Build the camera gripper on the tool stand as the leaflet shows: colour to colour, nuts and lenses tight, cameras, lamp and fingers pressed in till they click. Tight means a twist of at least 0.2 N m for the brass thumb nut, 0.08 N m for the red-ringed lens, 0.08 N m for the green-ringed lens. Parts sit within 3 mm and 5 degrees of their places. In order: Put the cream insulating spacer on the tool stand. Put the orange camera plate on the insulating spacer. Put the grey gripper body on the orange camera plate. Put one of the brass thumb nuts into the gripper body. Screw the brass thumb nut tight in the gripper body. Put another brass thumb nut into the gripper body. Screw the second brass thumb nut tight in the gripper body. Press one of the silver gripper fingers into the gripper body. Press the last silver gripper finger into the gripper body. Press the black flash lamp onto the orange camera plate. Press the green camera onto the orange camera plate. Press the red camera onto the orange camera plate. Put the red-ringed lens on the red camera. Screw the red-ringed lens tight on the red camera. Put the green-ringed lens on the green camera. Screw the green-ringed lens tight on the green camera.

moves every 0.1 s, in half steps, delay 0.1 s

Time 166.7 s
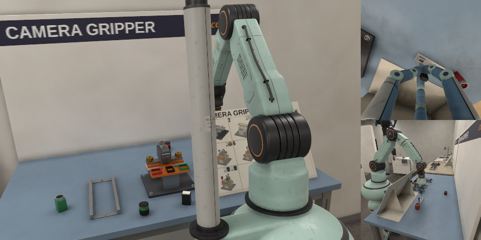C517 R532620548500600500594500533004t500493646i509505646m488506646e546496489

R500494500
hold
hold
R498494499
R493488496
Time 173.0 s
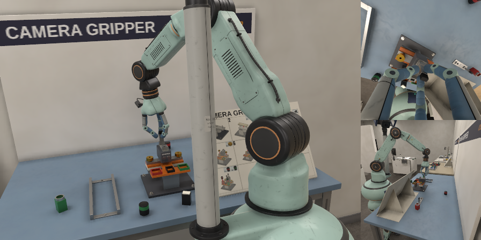C517 R477595522512599503595487530032t500478646i520512646m476513646e524489469

R500500500m499501501
hold
hold
R500498500
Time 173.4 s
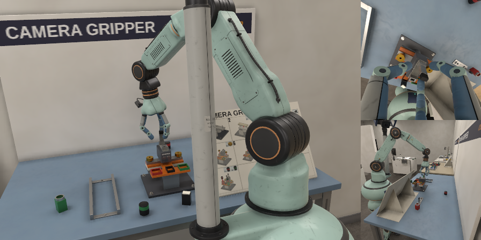C517 R477595522512599503595487530042t500471646i525515647m474515647e524489469

R500496500
R500492500
R500486500
R502472499
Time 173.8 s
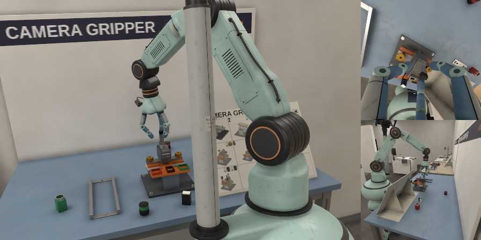C517 R477593522512599503595487530042t500471646i525515647m475514647e525489468

R507458502
R528456511499500502500
R554464523
R577486533499500502500
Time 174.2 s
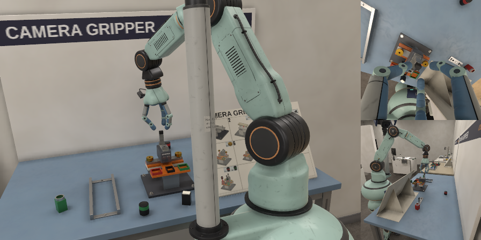C517 R483585525511599503595489530042t500471646i525515647m475514647e530485466

R589508538499500504500
R591526539499500504500
R591538538499500502500
R589544536499500502500
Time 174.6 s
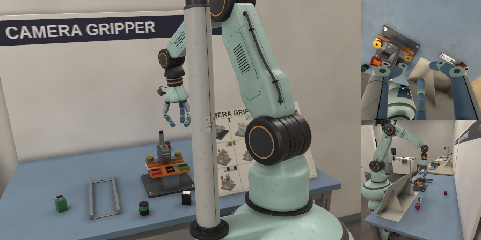C517 R502589533508600502595492530042t500471646i525515647m475514647e538484468

R584546535499502504500
R584546535
R586546535501500504500
R584546535501500504500
